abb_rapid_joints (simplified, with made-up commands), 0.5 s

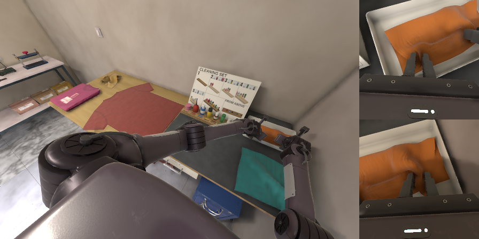R joints 42 -4 -1 44 9 -43 -3, 785 -201 22, 67 -4 -74, -6 -100 0, 22. L joints 58 -9 -55 25 -17 -29 -128, 757 -59 22, 66 -23 -72, -33 -95 0, 13. Torso joints 815. Base. Head 38 48. Camera 117 48 644, 52 41 -75, 62 -79 0
T_ROB_R: MoveAbsJ [42.0,-4.0,-1.1,43.5,8.8,-42.8,-2.5], v10, fine, tool0;
T_ROB_R: g_MoveTo 22.0;
T_ROB_L: MoveAbsJ [57.9,-9.0,-55.5,25.4,-16.8,-29.1,-127.9], v10, fine, tool0;
T_ROB_L: g_MoveTo 13.1;
Set_torso [814.6];
Set_base [0.0,0.0,0.0];
Set_head [38.2,48.2];

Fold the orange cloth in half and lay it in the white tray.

T_ROB_R: MoveAbsJ [42.5,-2.9,0.2,42.5,7.2,-42.7,-2.7], v30, fine, tool0;
T_ROB_R: g_MoveTo 33.9;
T_ROB_L: MoveAbsJ [56.1,-5.7,-55.8,30.4,-17.2,-30.6,-126.9], v40, fine, tool0;
T_ROB_L: g_MoveTo 30.0;
Set_base [-0.2,-0.1,0.0];
